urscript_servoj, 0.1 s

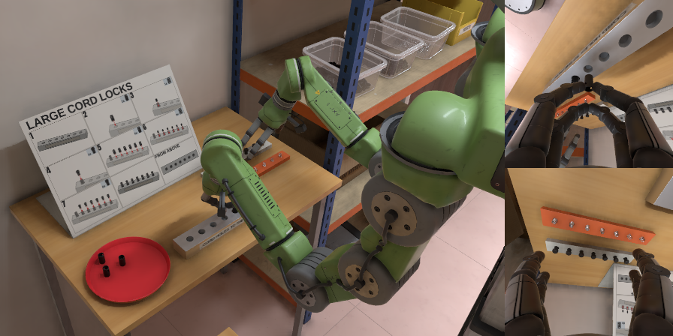R joints -1 -2 47 79 137 126 44, 591 -187 105, 39 2 -92, -6 100 0, 126, tips 18 -74 147, 18 74 147, -18 74 147, -18 -74 147. L joints -8 7 19 101 149 136 1, 534 48 88, 26 -37 -89, 83 56 0, 8, tips 18 11 147, 18 -13 147, -18 -5 146, -18 6 146. Torso joints 675. Base. Camera -24 780 943, 42 -64 -64, -81 -58 4
servoj([-0.0143, -0.0351, 0.8164, 1.3780, 2.3835, 2.1936, 0.7608]) # right
rq_move(0) # right
set_thumb([0.018, -0.074, 0.147]) # right
set_index([0.018, 0.074, 0.147]) # right
set_middle([-0.018, 0.074, 0.147]) # right
set_ring([-0.018, -0.074, 0.147]) # right
servoj([-0.1419, 0.1167, 0.3349, 1.7632, 2.6061, 2.3725, 0.0115]) # left
rq_move(238) # left
set_thumb([0.018, 0.011, 0.147]) # left
set_index([0.018, -0.013, 0.147]) # left
set_middle([-0.018, -0.005, 0.146]) # left
set_ring([-0.018, 0.006, 0.146]) # left
set_torso([0.675])
set_base([0.000, 0.000, 0.0000])

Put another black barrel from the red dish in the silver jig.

servoj([-0.0139, -0.0351, 0.8160, 1.3781, 2.3845, 2.1932, 0.7608]) # right
servoj([-0.1473, 0.1162, 0.3200, 1.7634, 2.6302, 2.3396, 0.0339]) # left
rq_move(255) # left
set_thumb([0.018, 0.000, 0.142]) # left
set_index([0.018, 0.004, 0.139]) # left
set_middle([-0.018, 0.009, 0.138]) # left
set_ring([-0.018, -0.008, 0.138]) # left
set_base([0.000, 0.000, -0.0001])
